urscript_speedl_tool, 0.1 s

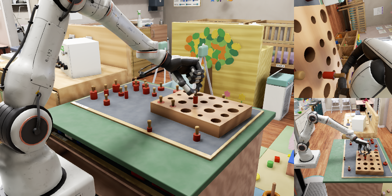R 210 371 1037, 57 75 -34, 60 -9 80, 2, tips 24 49 154, 26 80 157, 10 64 89, -15 61 80, -31 60 72. Base. Camera 494, -1 35 94, 100 3 0

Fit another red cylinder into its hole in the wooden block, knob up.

speedl(in_tool([0.011, -0.006, 0.015, 0.00, 0.00, 0.00]), a=5)
rq_move(255)
set_thumb([0.000, 0.000, 0.000])
set_index([0.000, 0.000, 0.000])
set_middle([0.000, 0.000, 0.000])
set_ring([0.000, 0.000, 0.000])
set_little([0.000, 0.000, 0.000])
set_base([0.000, 0.000, 0.00])
